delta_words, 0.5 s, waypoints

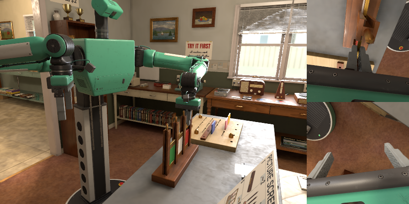R -289 207 672, 0 100 0, 20 0 -98, 110. L 167 354 971, 0 100 0, -89 0 45, 5. Base. Camera 527, 0 25 97, 100 -1 0

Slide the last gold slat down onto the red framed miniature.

R right 0 L down 19 tipaway 0 open 13 B500500500
